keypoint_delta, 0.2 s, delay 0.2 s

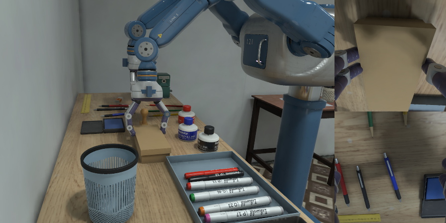R -121 235 992, -1 100 1, 22 1 -98, 126, tips 0 -75 146, 12 74 147, -12 74 147. L -49 286 722, 3 98 -19, 97 1 24, 75, tips 0 48 146, 12 -43 147, -12 -44 147. Camera 330, 1 30 95, 100 -4 0

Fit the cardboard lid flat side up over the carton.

R500500500500500500500500500i500500500m500500500 L500500500496500499504501501t500501500i500499500m500499500
